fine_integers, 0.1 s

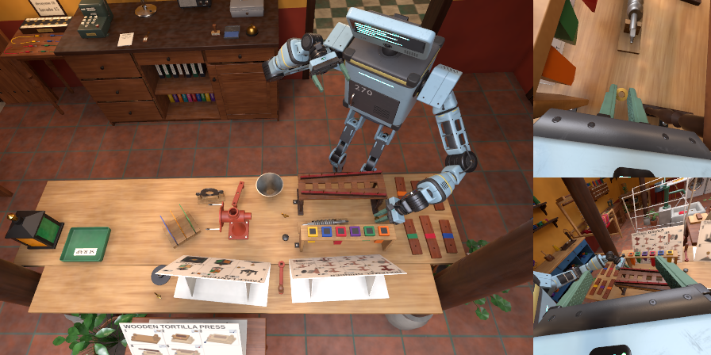R 363 -94 557, 46 84 -29, 86 -51 -10, 110. L 540 317 84, 34 -46 -82, -81 -59 0, 20. Base. Camera 1277 314 1454, -38 -35 -86, -60 80 -5
36287,-9422,55660,-18634,-9722,-13029,11000,53972,31726,8390,24655,-12478,7789,1950,0,0,0

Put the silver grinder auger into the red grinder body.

36291,-9424,55651,-18639,-9721,-13027,11000,53721,31520,12946,24630,-12484,7772,46,-4,3,1
